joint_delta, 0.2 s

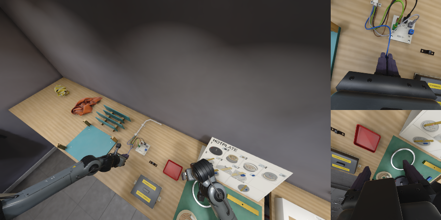R joints -21 7 -17 135 0 -112 19, 274 -167 212, 0 0 -100, 0 -100 0, 94. L joints 55 53 -100 96 -26 -21 -97, 465 240 80, 34 -25 -91, -55 -84 2, 7. Torso joints 727. Base. Camera 232 -10 919, 58 -8 -81, -14 -99 0

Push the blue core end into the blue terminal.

L461498499518635489439493 B500500500
